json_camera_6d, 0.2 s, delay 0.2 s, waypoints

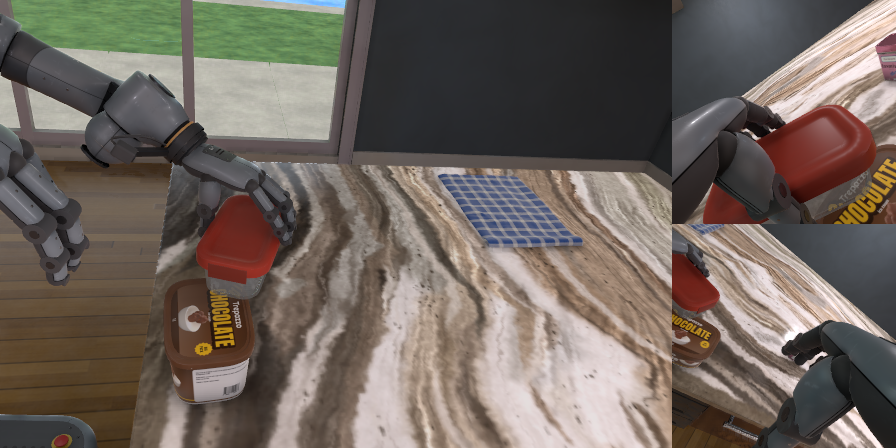R -270 14 422, -12 84 53, 99 6 13, 96, tips 17 -13 122, 29 106 123, 6 107 125, -18 107 121. L -127 18 749, 14 92 36, -98 8 17, 96, tips 17 11 122, 29 -107 123, 6 -104 125, -18 -106 120. Camera 613, 12 -84 -53
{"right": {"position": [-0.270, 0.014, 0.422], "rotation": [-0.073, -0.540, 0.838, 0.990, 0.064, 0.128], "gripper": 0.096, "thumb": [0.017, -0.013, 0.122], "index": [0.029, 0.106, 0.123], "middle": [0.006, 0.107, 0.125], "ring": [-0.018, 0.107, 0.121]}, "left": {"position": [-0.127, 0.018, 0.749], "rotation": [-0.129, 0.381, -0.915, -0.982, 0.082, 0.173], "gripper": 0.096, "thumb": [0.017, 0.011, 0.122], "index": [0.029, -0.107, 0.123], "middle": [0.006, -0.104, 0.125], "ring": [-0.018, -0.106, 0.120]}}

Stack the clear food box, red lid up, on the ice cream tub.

{"right": {"position": [-0.271, 0.013, 0.422], "rotation": [-0.074, -0.541, 0.838, 0.990, 0.062, 0.128], "gripper": 0.096, "thumb": [0.017, -0.013, 0.122], "index": [0.029, 0.106, 0.124], "middle": [0.006, 0.107, 0.125], "ring": [-0.018, 0.107, 0.121]}, "left": {"position": [-0.160, 0.060, 0.707], "rotation": [0.241, 0.424, -0.873, -0.954, 0.271, -0.131], "gripper": 0.086, "thumb": [0.017, -0.003, 0.126], "index": [0.028, -0.099, 0.125], "middle": [0.006, -0.098, 0.125], "ring": [-0.018, -0.102, 0.121]}}
